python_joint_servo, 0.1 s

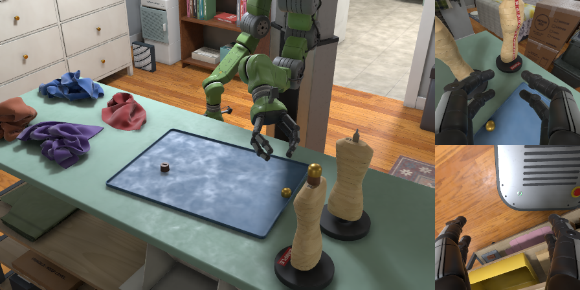R joints -8 -68 67 53 164 61 81, 178 -181 512, 0 -1 -100, 0 100 -1, 126, tips 18 -74 147, 18 74 147, -18 74 147, -18 -74 147. L joints 34 -27 75 72 -10 -84 149, 435 608 963, 25 82 -52, 96 -29 0, 42, tips 18 29 147, 18 -29 147, -18 -29 146, -18 29 147. Torso joints 623. Base. Camera 1093 1442 1627, -43 -74 -52, -86 50 -1
right.servo_j([-0.138, -1.180, 1.175, 0.920, 2.854, 1.070, 1.420])
right.gripper.move(0.126)
right.move_thumb(0.018, -0.074, 0.147)
right.move_index(0.018, 0.074, 0.147)
right.move_middle(-0.018, 0.074, 0.147)
right.move_ring(-0.018, -0.074, 0.147)
left.servo_j([0.594, -0.472, 1.305, 1.261, -0.181, -1.472, 2.606])
left.gripper.move(0.042)
left.move_thumb(0.018, 0.029, 0.147)
left.move_index(0.018, -0.029, 0.147)
left.move_middle(-0.018, -0.029, 0.146)
left.move_ring(-0.018, 0.029, 0.147)
torso.move(0.623)
base.move(0.000, 0.000, 0.000)

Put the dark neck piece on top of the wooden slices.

right.servo_j([-0.129, -1.178, 1.175, 0.918, 2.857, 1.071, 1.409])
left.servo_j([0.590, -0.472, 1.306, 1.262, -0.185, -1.475, 2.609])
left.move_ring(-0.018, 0.030, 0.146)
base.move(-0.001, 0.002, -0.001)
